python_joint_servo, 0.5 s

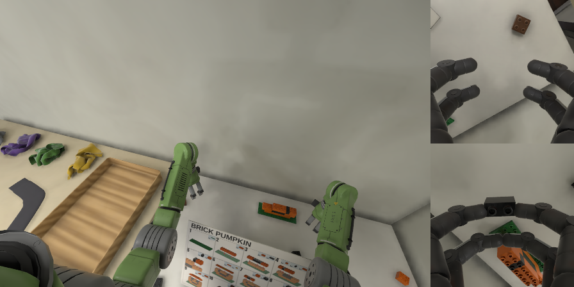R joints 26 1 40 54 141 116 -23, 486 -399 825, 0 -2 -100, -74 67 -1, 26, tips 18 -22 131, 18 19 132, -18 6 127, -18 -6 127. L joints -2 4 41 62 128 137 -10, 540 178 901, 0 0 -100, 77 64 0, 55, tips 18 35 135, 18 -36 135, -18 -35 135, -18 35 135. Torso joints 771. Base. Camera 116 10 1622, 72 9 -69, 13 -99 0
right.servo_j([0.455, 0.021, 0.701, 0.940, 2.453, 2.027, -0.400])
right.gripper.move(0.026)
right.move_thumb(0.018, -0.022, 0.131)
right.move_index(0.018, 0.019, 0.132)
right.move_middle(-0.018, 0.006, 0.127)
right.move_ring(-0.018, -0.006, 0.127)
left.servo_j([-0.041, 0.076, 0.712, 1.088, 2.233, 2.398, -0.169])
left.gripper.move(0.055)
left.move_thumb(0.018, 0.035, 0.135)
left.move_index(0.018, -0.036, 0.135)
left.move_middle(-0.018, -0.035, 0.135)
left.move_ring(-0.018, 0.035, 0.135)
torso.move(0.771)
base.move(0.000, 0.000, 0.000)

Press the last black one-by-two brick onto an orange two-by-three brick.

right.servo_j([0.147, 0.065, 0.703, 0.905, 2.442, 2.059, -0.485])
right.gripper.move(0.011)
right.move_thumb(0.018, -0.015, 0.128)
right.move_index(0.018, 0.008, 0.127)
right.move_middle(-0.018, 0.007, 0.127)
right.move_ring(-0.018, -0.007, 0.126)
left.servo_j([-0.040, 0.075, 0.712, 1.088, 2.234, 2.397, -0.169])
left.move_thumb(0.018, 0.035, 0.134)
left.move_index(0.018, -0.036, 0.136)
